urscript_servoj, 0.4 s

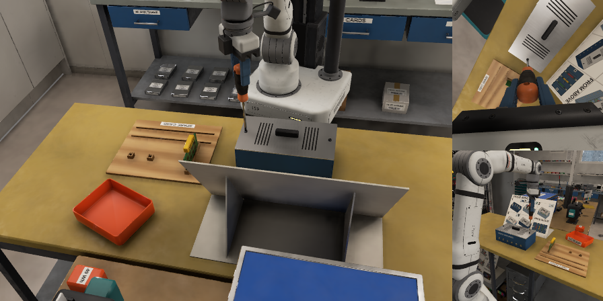R joints -13 9 85 0 85 -133, 522 105 1145, 1 1 -100, 56 83 1, 31. Torso joints 399. Camera 1295 542 1712, -62 -40 -67, -49 87 -7
servoj([-0.2200, 0.1596, 1.4849, 0.0073, 1.4893, -2.3223])
rq_move(183)
set_torso([0.399])

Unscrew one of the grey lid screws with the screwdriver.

servoj([-0.2205, 0.1609, 1.4679, 0.0014, 1.5098, -2.0219])
rq_move(254)
